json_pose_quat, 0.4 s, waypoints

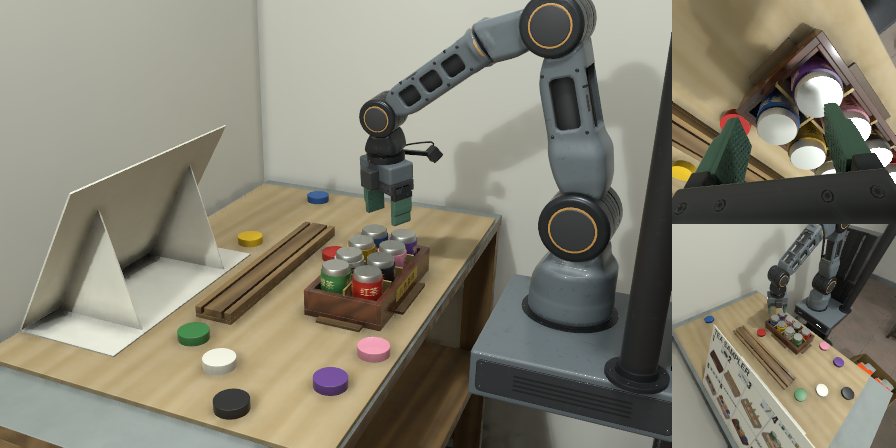R 411 -46 930, -3 -7 -100, -85 53 -1, 70. Base. Camera -54 1205 1444, 39 -84 -38, -91 -41 0
{"arm": {"position": [0.411, -0.046, 0.930], "rotation": [0.031, 0.483, -0.875, 0.020], "gripper": 0.070}, "base": [0.000, 0.000, 0.000]}

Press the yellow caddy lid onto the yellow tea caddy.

{"arm": {"position": [0.511, -0.050, 0.934], "rotation": [0.089, 0.696, -0.707, 0.090]}}
